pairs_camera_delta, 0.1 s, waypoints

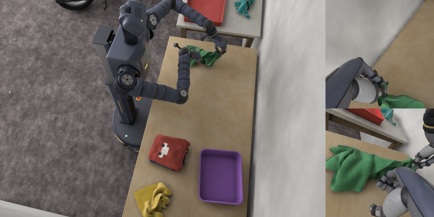R 211 -335 1831, 3 44 90, 76 -60 27, 40, tips 15 19 124, 21 74 125, 4 74 125, -13 74 121, -27 76 109. L 401 -386 1809, 16 54 83, -77 -46 45, 0, tips 15 -39 125, 20 -53 126, 4 -52 125, -13 -47 122, -28 -49 109. Base. Camera 2382, -2 -45 -89

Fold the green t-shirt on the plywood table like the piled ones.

R: position x=-5 y=-17 z=+14 rotation rx=-0.2 ry=-0.4 rz=-0.1 grip=-1 thumb thumb_x=+0 thumb_y=+1 thumb_z=+0 index index_x=+0 index_y=+0 index_z=+0 middle middle_x=+0 middle_y=+0 middle_z=+0 ring ring_x=+0 ring_y=+0 ring_z=+0 little little_x=+0 little_y=+0 little_z=+0 | L: position x=+0 y=+0 z=-1 thumb thumb_x=+5 thumb_y=-37 thumb_z=-20 index index_x=-1 index_y=+23 index_z=-10 middle middle_x=+0 middle_y=+10 middle_z=-6 ring ring_x=+0 ring_y=+0 ring_z=+0 little little_x=+0 little_y=+0 little_z=+0 | base forward=+0 left=+0 turn_left=+0.0
